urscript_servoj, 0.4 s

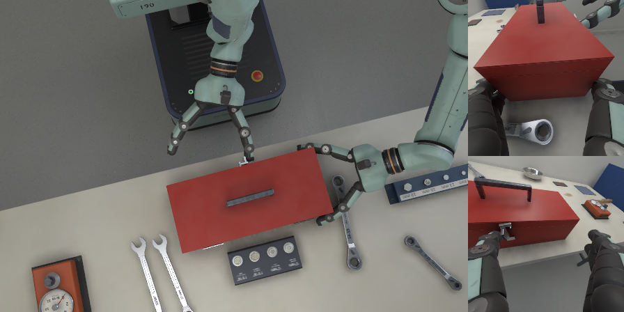R joints -37 68 -6 134 86 -91 109, 535 -114 100, 80 -37 -47, -32 -93 19, 152, tips 0 -94 175, 15 90 178, -15 90 178. L joints 20 71 3 71 21 71 -66, 668 117 37, 0 -87 -50, -100 0 0, 152, tips 0 92 176, 15 -93 175, -15 -89 178. Torso joints 537. Camera 732 -116 1056, -17 5 -98, 24 97 1
servoj([-0.6398, 1.1884, -0.1099, 2.3422, 1.5028, -1.5949, 1.9009]) # right
rq_move(0) # right
set_thumb([0.000, -0.094, 0.175]) # right
set_index([0.015, 0.090, 0.178]) # right
set_middle([-0.015, 0.090, 0.178]) # right
servoj([0.3511, 1.2393, 0.0590, 1.2391, 0.3669, 1.2365, -1.1545]) # left
rq_move(0) # left
set_thumb([0.000, 0.092, 0.176]) # left
set_index([0.015, -0.093, 0.175]) # left
set_middle([-0.015, -0.089, 0.178]) # left
set_torso([0.537])

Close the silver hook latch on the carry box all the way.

servoj([-0.6322, 1.1794, -0.1226, 2.3597, 1.4866, -1.5970, 1.9173]) # right
rq_move(6) # right
set_thumb([0.000, -0.090, 0.177]) # right
servoj([0.3513, 1.2385, 0.0588, 1.2408, 0.3703, 1.2323, -1.1524]) # left
rq_move(12) # left
set_thumb([0.000, 0.064, 0.184]) # left
set_index([0.015, -0.077, 0.181]) # left
set_middle([-0.015, -0.063, 0.186]) # left
